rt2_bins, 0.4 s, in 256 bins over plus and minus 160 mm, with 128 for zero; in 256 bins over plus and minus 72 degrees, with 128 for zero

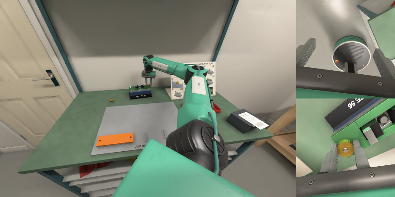R 509 -742 98, 0 -1 -100, 94 33 -1, 29. L 671 208 326, 0 0 -100, 0 -100 0, 110. Base. Head -58 36. Camera 102 -77 511, 43 -69 -59, -85 -53 0

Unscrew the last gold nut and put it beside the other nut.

0 128 128 128 129 127 213 254 128 128 128 128 128 128 0 128 128 128 128 128
